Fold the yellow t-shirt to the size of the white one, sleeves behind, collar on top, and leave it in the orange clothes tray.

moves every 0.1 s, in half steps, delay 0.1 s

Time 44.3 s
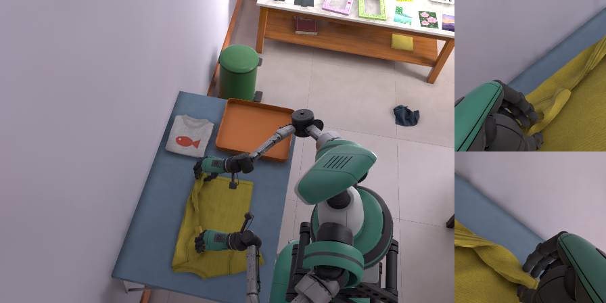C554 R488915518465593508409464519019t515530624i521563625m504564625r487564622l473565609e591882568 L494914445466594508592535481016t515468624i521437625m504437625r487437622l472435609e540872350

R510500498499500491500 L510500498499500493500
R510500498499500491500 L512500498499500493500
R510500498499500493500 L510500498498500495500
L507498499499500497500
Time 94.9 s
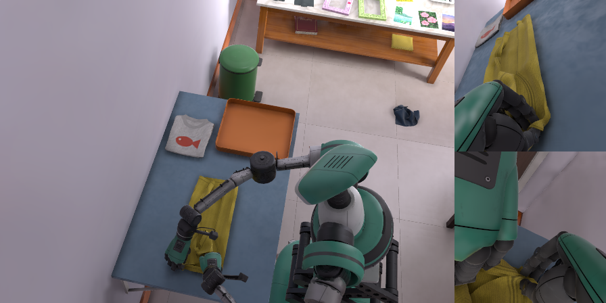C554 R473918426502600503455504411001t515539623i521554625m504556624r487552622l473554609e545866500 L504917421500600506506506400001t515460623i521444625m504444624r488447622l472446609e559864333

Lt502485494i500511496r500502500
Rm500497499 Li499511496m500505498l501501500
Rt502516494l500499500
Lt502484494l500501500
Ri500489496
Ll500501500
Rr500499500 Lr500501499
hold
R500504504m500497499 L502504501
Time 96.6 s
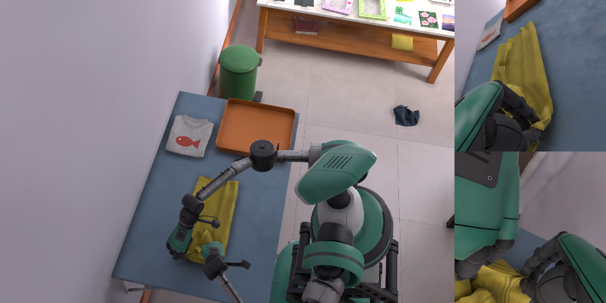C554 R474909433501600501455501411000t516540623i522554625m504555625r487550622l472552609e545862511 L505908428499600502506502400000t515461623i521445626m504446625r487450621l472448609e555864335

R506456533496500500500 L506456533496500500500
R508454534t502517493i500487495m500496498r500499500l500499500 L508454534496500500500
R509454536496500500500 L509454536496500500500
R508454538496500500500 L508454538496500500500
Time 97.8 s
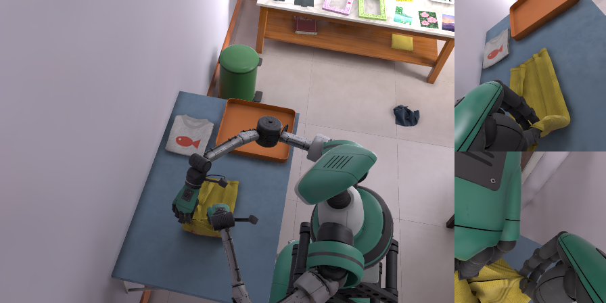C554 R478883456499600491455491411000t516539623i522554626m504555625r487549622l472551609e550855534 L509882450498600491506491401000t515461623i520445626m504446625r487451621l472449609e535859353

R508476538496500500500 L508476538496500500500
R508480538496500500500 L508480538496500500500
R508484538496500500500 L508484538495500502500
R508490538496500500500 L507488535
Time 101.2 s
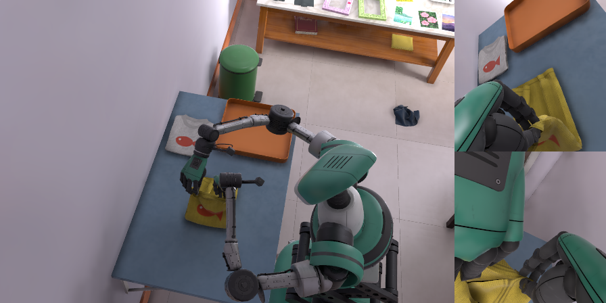C554 R483879483496598479455480413000t516540623i522554626m504555625r487549622l472551609e563860554 L514878477496598480506480402000t515461623i520445626m504446625r487451621l472449609e523851382

R505522535496498500500e520510519 L508524534
R505524535 L508524534497500501500
R508530534496500500500 L508528534496500500500
R508528534 L508528534495500502500
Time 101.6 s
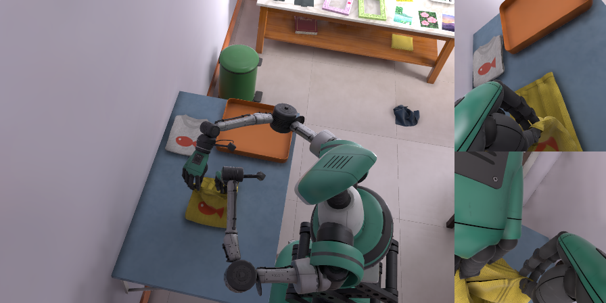C554 R484885490496597477456477413000t516540623i522554626m504555625r487549622l472551609e567863558 L516883484495597477506477403000t515461623i520445626m504446625r487451621l472449609e522851389

R507530535496500500500 L508530534
R505532535496500500500 L508534534497500501500
R505536535496500500500 L505536535496500500500
R507536535497500501500 L507538535496500500500
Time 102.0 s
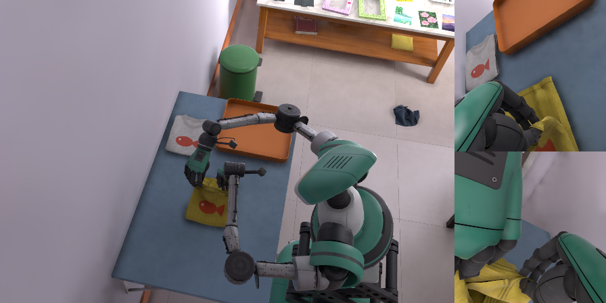C554 R486891497495596473456474414000t516540623i522554626m504555625r487549622l472551609e572867561 L517890491494596474506474404000t515461623i520445626m504446625r487451621l472449609e521853397

R507538535497500501500 L508538534496500500500
R508540534496500500500 L508538534495500502500e503504534
R506540533496500500500 L508540534
R505540535495500502500 L508542534497500501500
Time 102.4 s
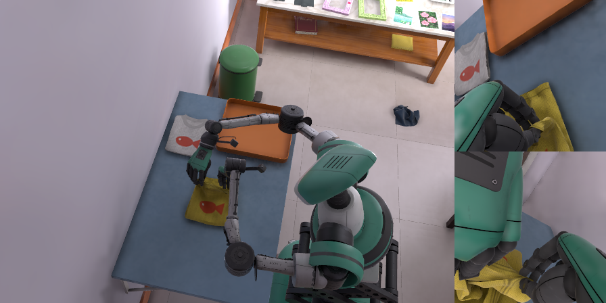C554 R487900504495595470456471415000t516540623i522554626m504555625r487549622l472551609e576871563 L518898498494595470507470405000t515461623i520445626m504446625r487451621l472449609e522855405

R506538533e518510508 L506540531497500501500
R504526521 L505524519497500501500
L503508508
hold
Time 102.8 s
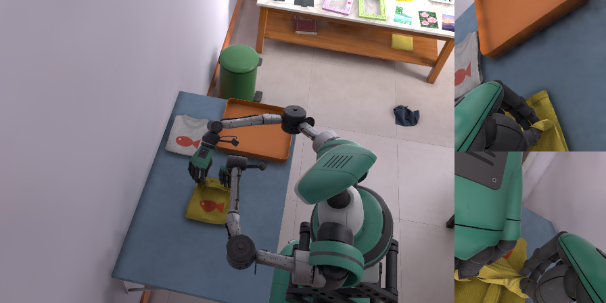C554 R488906510494595468457469415000t516540623i522554626m504555625r487549622l472551609e580873565 L519905503493594468507468405000t515461623i520445626m504446625r487451621l472449609e523857411

R501498498500500500500
hold
R500500500
R499504502497500501500 L502504501497500501500
R498508504495500502500 L501508503495500502500
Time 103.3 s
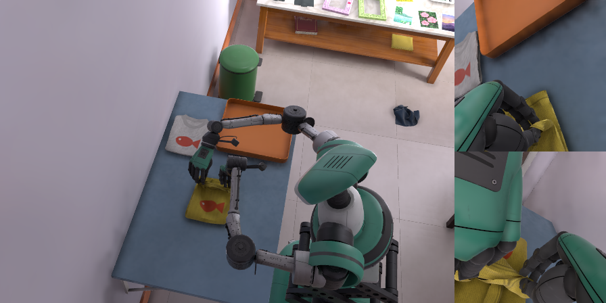C554 R488906510494595468456469415000t516540623i522554626m504555625r487549622l472551609e580874565 L519905503493595468507468405000t515461623i520445626m504446625r487451621l472449609e523857412

R500512504493500501500 L502512505495500502500
R502512505493500501500 L502512505493498501500
R502512505493500501500 L503514503493498501500
R500512504493502501500 L503512503493500501500
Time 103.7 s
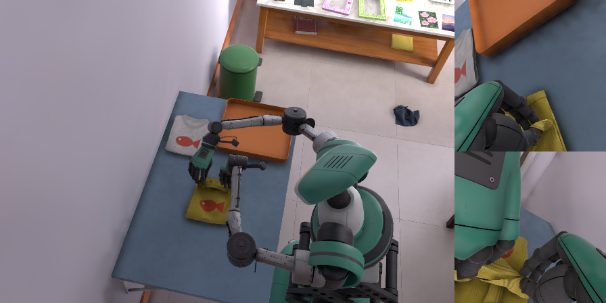C554 R488909510493593464457465417000t516540623i522554626m504555625r487549622l472551609e581876565 L519907504492593464507465407000t515461623i520445626m504446625r487451621l472449609e524857414

R500512504491500501500 L501514503493500501500
R500512506493500501500 L503514503493500501500
R498508504495500502500 L501510503
R500502500
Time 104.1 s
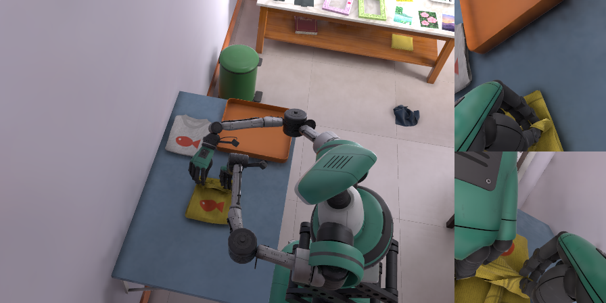C554 R488911511492591459457460419000t516540623i522554626m504555625r487549622l472551609e582878564 L520910505492591459508460409000t515461623i520445626m504446625r487451621l472449609e525858418

hold
hold
hold
R499500502t501517494 L502498501
Rt501511496i498492497m500499499r500503500l500503501 Lt502488496i500508497m500502499r500497501l499497500
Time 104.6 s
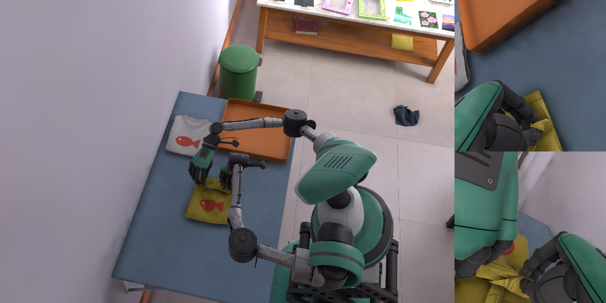C554 R488911511491590458457459420000t516540623i522554626m504555625r487549622l472551609e582878564 L520911505491591459508460409000t515461623i520445626m504446625r487451621l472449609e525858418

Rt500500499i498502498m500505500r500511500l499508501 L504498502t501500499i501499499m500495500r500491501l499491500
R501498503503500499500t499491501i499510500m500509501r500517501l500513500 L503498503t500509501i501492500m500491501r500490500l500488500
R502498505505500498500t499489502i500510500m500508501r500511500l500509500 L502498505503500499500t500511502i500491500m500491501r500488500l501489500
R503500508509500499500t499489501i500508500r500506499l501506499 L501498507507500499500t500510501i500492500r500492500l501492500
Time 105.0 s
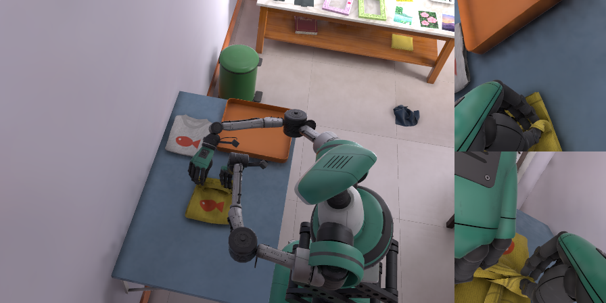C554 R488912512492591459457459419006t516538623i521558625m504560625r487559622l472558610e582878564 L520910505491591459508460409006t515463623i521442625m504441625r487443622l472441609e525858419

R503500508510500498500t500496501i500502500l500505500 L501500507510500498500t500504500i500497500m500498500
R503500508510500498500t500499500r500501500l500504500 L501500507512500498500
R501500509512500498500 L501500507512500498500t500499500
R501500509512500498500 L501500507512500498500
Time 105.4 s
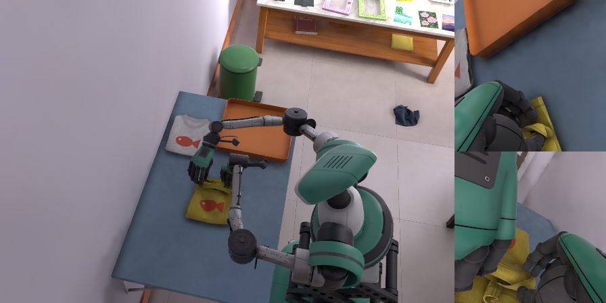C554 R489912514493593465456465417021t515529625i521565626m504564626r487565621l472566609e582877565 L521910507493593465507465407021t515471624i521435625m504436625r487435622l473433609e524859417

R501498507510500498500 L502500510510500498500
R503500508510500498500 L501500509510500498500
L500500504
hold
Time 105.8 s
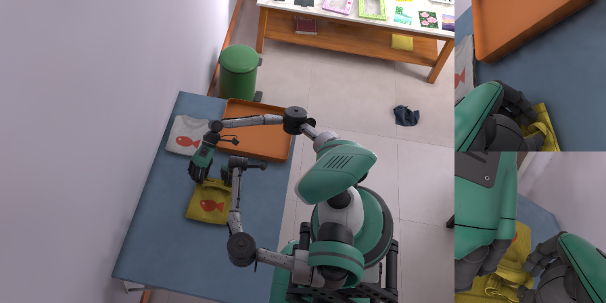C554 R489912516494596472456472415021t515529625i521564626m504564626r487565622l472567609e581875565 L521911509494596472507472404020t515471624i521435625m504436625r487435622l473433609e524861415

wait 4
R501498498
hold
hold
hold
R501488498 L500488500
R501480498502500501500 L501480498502500501500
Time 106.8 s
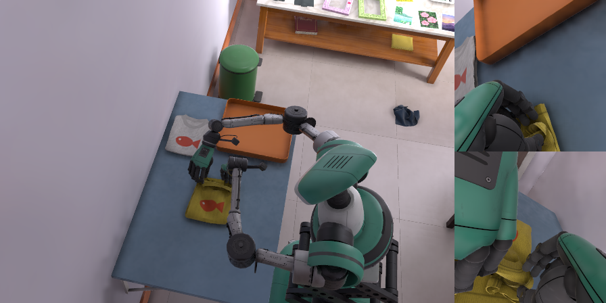C554 R489912516495596473456473414021t515529625i521564626m504564626r487565622l472567609e581875565 L521911509494596473507473404020t515471624i521435625m504436625r487435622l473433609e524861415

R502476496 L500476496
R503482493 L497482492
R501488487 L496488490
R498494484e494492500 L494494482
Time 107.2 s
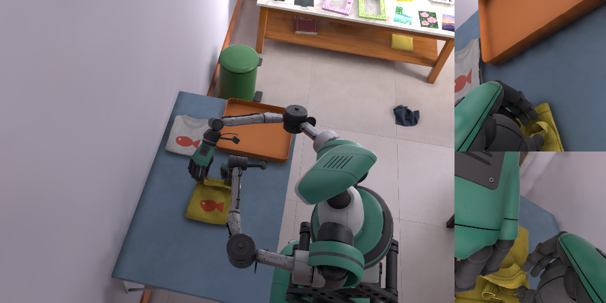C554 R489908515494596473456474414021t515529625i521564626m504564626r487565622l472567609e581873566 L521907508494596473507474404020t515471624i521435625m504436625r487435622l473433609e524860414

R496498472 L494496474e494494474
R496498464 L491498464e493494465
R496498459 L490498461
R496498464 L493500465
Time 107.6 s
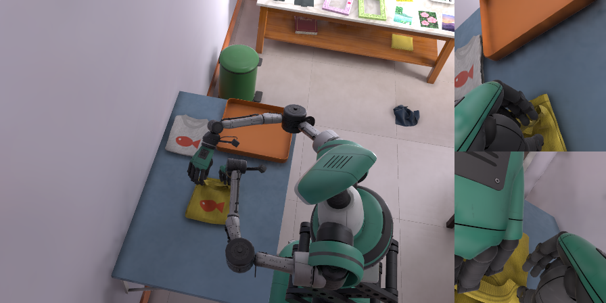C554 R488907510494596473456474414021t515529625i521564626m504564626r487565622l472567609e580873565 L519906503494596473507474404020t515471624i521435625m504436625r487435622l473433609e522859408

R496500472 L496500474
R499500482 L498502484
R499504491 L499506493
R499510497 L500510496
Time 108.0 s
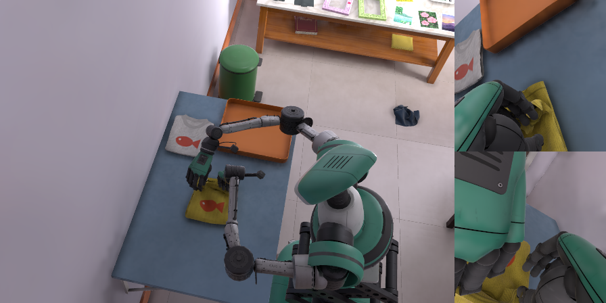C554 R488907504494596473456474414021t515529625i521564626m504564626r487565622l472567609e578873564 L518906498494596473507474404020t515471624i521435625m504436625r487435622l473433609e522859403

R500516500 L499514497
R501520498 L501518498
R501524498 L501524498
R501524498 L501524498
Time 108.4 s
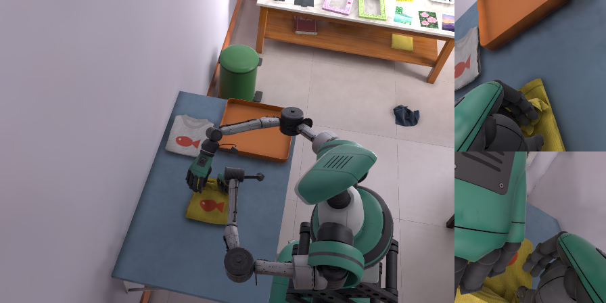C554 R488910503494596473456474414021t515529624i521564626m504564626r487565622l472567609e578874563 L517909497494596473507474404020t515471624i521435625m504436625r487435622l473433609e522861402

R500514500 L501516498
R500504500
L500500500
hold
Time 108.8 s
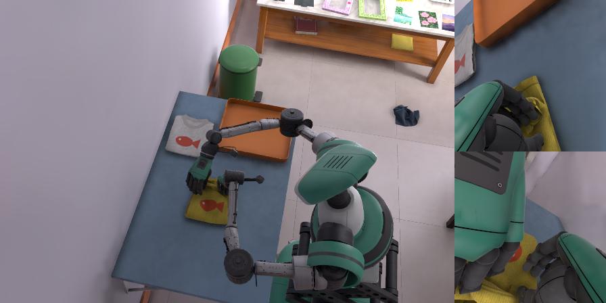C554 R488913503494596473456474414020t515529624i521564626m504564626r487565622l472567609e578876563 L518912497494596473507474404020t515471624i521436625m504436625r487435622l473433609e522863402

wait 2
R500502504 L502500505
R502504510498500499500t501501500 L502500510
R503504514 L503500514
R503502514 L503500514
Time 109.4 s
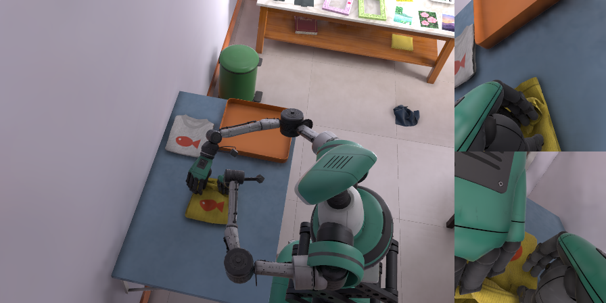C554 R488914504494596473456473414020t515530624i521564626m504564626r487565622l472567609e578876563 L518912498494596473507474404020t515471624i521436625m504436625r487435622l473433609e522863403

R502498512t500499500 L502500512
R502498512 L502500512
R503498512t499498500 L503500512m501499500
R503500512 L503500512
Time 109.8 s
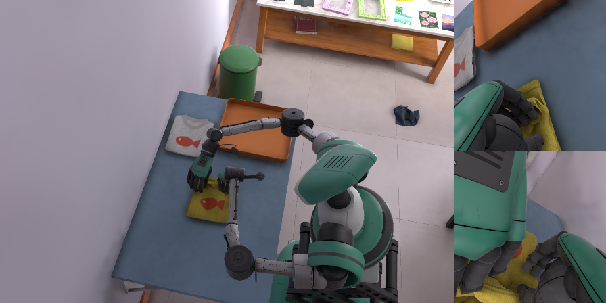C554 R488914506495596473456473414019t516531624i521564626m504564626r487565622l472567609e579876563 L518913500494596473507474404020t515471624i521436625m504436625r487435622l473433609e522863405

R503500512 L503500512
R502500512t499498501 L503500512
R502500512 L503500514
R503500512 L501500513
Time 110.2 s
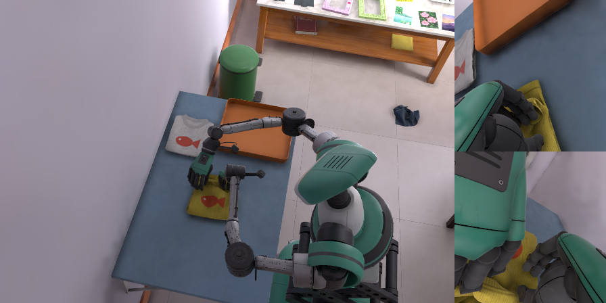C554 R489914509495596473456473414020t515530624i521564626m504564626r487565622l472567609e580876564 L519913503494596473507474404020t515471624i521436625m505436625r487435622l473433609e523863408

R503500512 L502500512m499498501
R502500512 L502500510i499500500
R501500509t500498500 L501500507
hold
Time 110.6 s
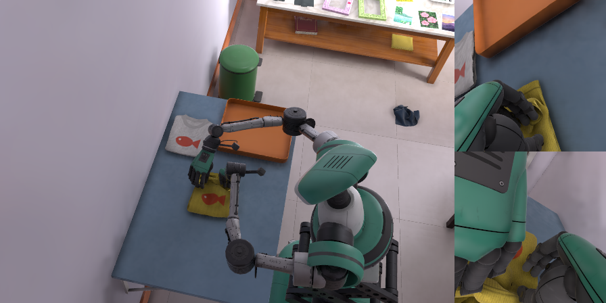C554 R489914511495596473456473414020t515529625i521564626m504564626r487565622l472567609e581876565 L519913506494596473507474404020t515471624i521436625m504436625r487435622l473433609e523863411

hold
Rt500499500 Li501500500
Lm500499500
Li501499500
Rt500499500
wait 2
R501500498510500498500 L501500498507500499500e497500486
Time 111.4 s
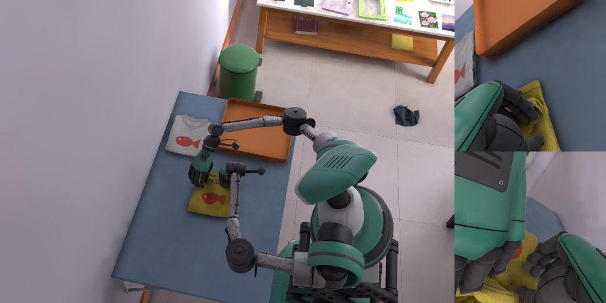C554 R489914512495596473456473414020t515529624i521564626m504564626r487565622l472567609e581876565 L519913506494596473507474404020t515471624i521436625m504436625r487435622l473433609e523863411

R500500496517500496500 L499502497514500497500e495506470
R500500496519500495500e486478498 L498502495519500497500
R500502496519500495500 L500502494521502496500
R500500496519500495500 L502502496521502496500i499499501
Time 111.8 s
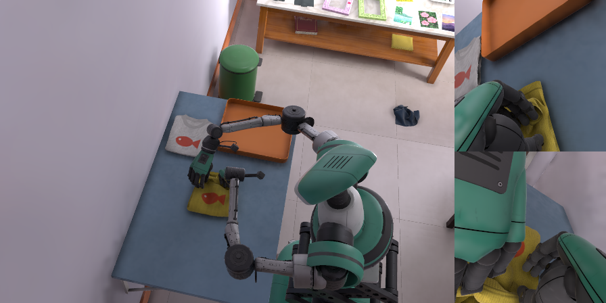C554 R489914512498599484455484412020t515529624i521564626m504564626r487565622l472567609e579873564 L519913506496599483506484402020t515471624i521436625m504435625r487435622l473433609e523864406

R500502496519500495500 L500502496519500497500m500499501
R500502496519500495500 L500502496519500497500
R500502496519500495500 L500502496519500497500
R500502496519500495500 L500504496519500497500
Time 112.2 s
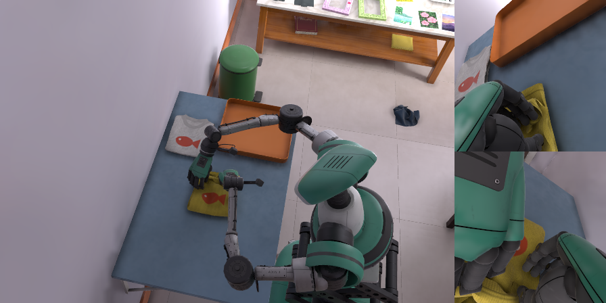C554 R489915511501600497455498411020t515529624i521564626m504564626r487565622l472567609e576870563 L519913505498600498505498400021t515471624i520435626m504435626r487435622l473433609e523868399

R500502496519500495500 L500502496519500497500i501500500
L499502497512500498500
hold
Li500501499m501500500
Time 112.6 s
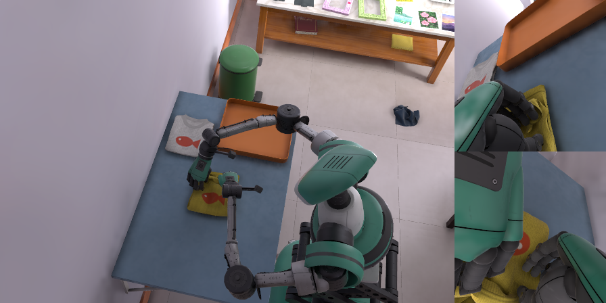C554 R489915511504600508455509411021t515529624i521564626m504564626r487565622l472567609e573868561 L519914505500600508505508401020t515471624i521435626m504435626r487435622l473433609e524873393

L502500501500500500500
hold
hold
L500502500
Lm499500499
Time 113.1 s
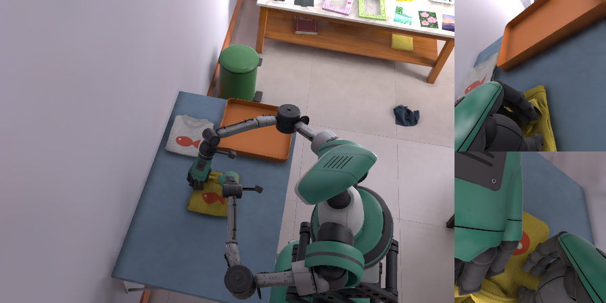C554 R489915511504600508455509411021t515529624i521564626m504564626r487565622l472567609e573868561 L519914505500600508506508401020t515471624i521436625m505436626r487435622l473433609e524873393

R500502500m500500499 L500504500
Li500499500
R500502500
R500502500 L500502500i500499501m500499501
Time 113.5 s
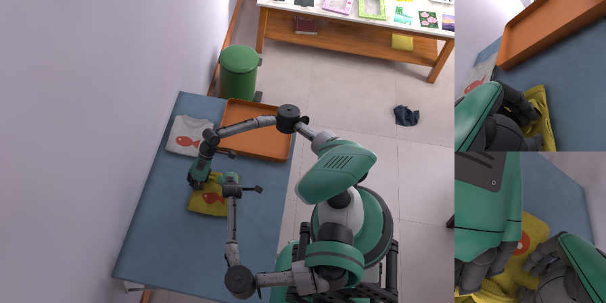C554 R489916511504600508455509411021t515529624i521564626m504564625r487565622l472567609e573868561 L519914505500600508506508401020t515471624i521436625m504436624r487435622l473433609e524873393

hold
R502502501m500500501
Rt501500500 L500502500
R499502502
Rm499500500
R500502500i500500499 L500502500
Rt499500500
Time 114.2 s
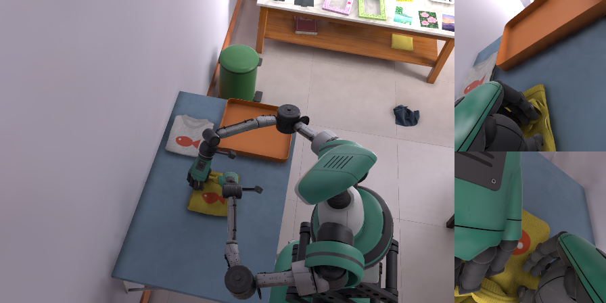C554 R489916511504600508455509411020t516529624i521564626m504564625r487565622l472567609e573868561 L519914505500600508506508401020t515470624i521436626m504436625r487435622l473433609e524873392

hold
Lt500501501
Rm501500500 Li500500499
Ri500500501 Lt500501500
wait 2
Rt500499501
Ri499500500 Lm500499501
R500502500503500499500 L500502500503500499500
R500504500505500498500 L500504500506500500500i499500501
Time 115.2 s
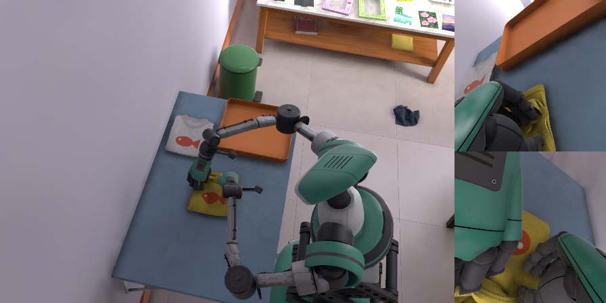C554 R489916511504600508455509411020t515529625i521564626m504564625r487565622l472567609e573868561 L519914505500600508506508401020t515471624i521436625m504436625r487435622l473433609e524873392

R500504500508500497500m500500501 L500504500508500501500
R500502500509500495500i501500500 L501504498508500501500
R500504500509500495500t500499500 L500504500507500499500
R500506500506500496500m500501500 L500504500507500499500
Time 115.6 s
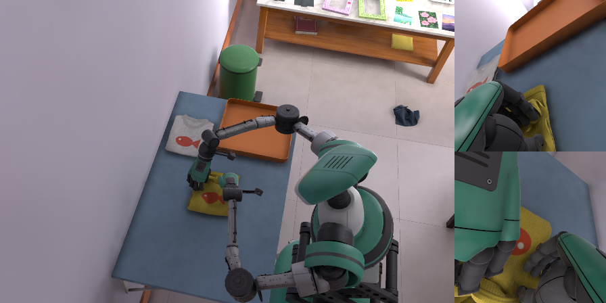C554 R489916511505599512455513411020t515529625i520564626m504564626r487565622l472567609e571868560 L519915505499599513506513401020t515471624i520436626m504436625r487435622l473433609e524875390

R499504502505500498500 L500504500504500500500i501500500
Rt500500499 Li501499500
R501504503
L500504500500500500500
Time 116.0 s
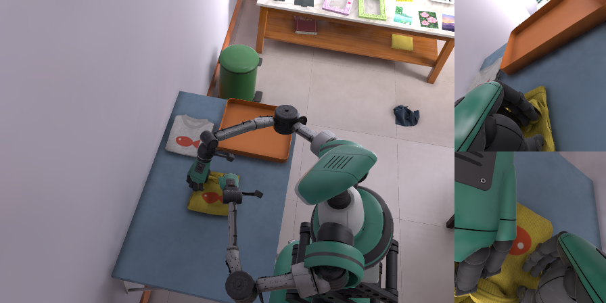C554 R489916511507598516456517412020t515529625i521564625m504564625r487565622l472567609e570867559 L519915505499599517505517402020t515471624i521436626m504436625r487435622l473433609e525876389

Rm499501500 L500506500
hold
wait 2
Rt500497501i500503500m500503501r500502500l500502500 Lt500502500i500498499m501497500r500498500l500498500
R501504503498500499500t500490501i500509500m500510501r500509500l500508500 Lt500508500i500491499m501490500r500493500l500493500
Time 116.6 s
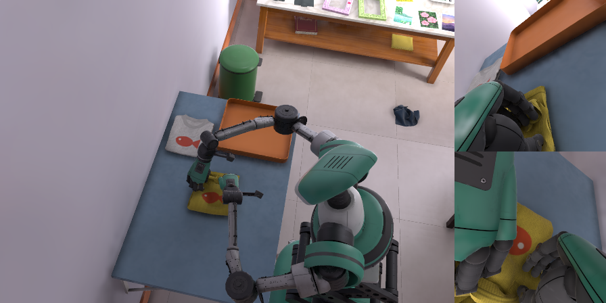C554 R489916511507598516456517412020t515529624i521564625m503564625r487565622l472567609e570867559 L519915505499599517505517402020t515471624i521436626m504436625r487435622l473433609e525876389

Rt500483500i500517499m500517500r501514500l500513500 L499504502498500499500t500516500i500484500m501483500r500490500l500488500
R499506502497500501500t500481499i500519499m501520499r500514500l501511500 L499506502496500498500t500520500i500482500m500480500r500489500l500489500
R500504500497500501500t500485499i500517499m501517499r500507500l500507500 L499506502494500500500t500519500i500486499m500484499r500491500l500492500
R501504498496500500500t500491499i500512500m500512500 Lt500516500i500492499
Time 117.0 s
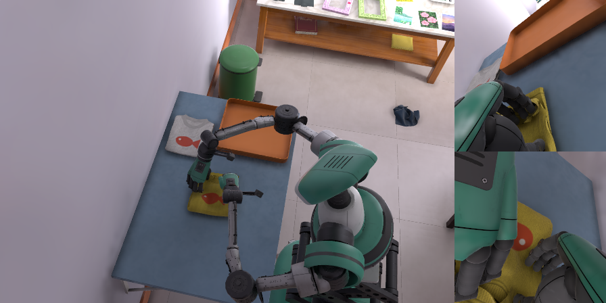C554 R489916512507599515455516412048t515514624i521577624m504577624r488579622l472579610e571867560 L519915506499599516505516401044t515480624i521421625m505421625r487425622l472422610e525876390

R501506498496500500500t500497500i500507501m500509501r500499500 L499506497496500500500t501512500i500502501m499501500
R500506500497500501500t500512500i500494501m500498501r500496500l500497500 L499506497496500498500t501496500m499501501
R500506500497498501500t501522499i500487500m500493501 L500506500496500498500t502484499i500508501m499503501
R499506502497498501500t501524497i500486499m500492500 L500504500496500498500t502476497i500510499m500504500
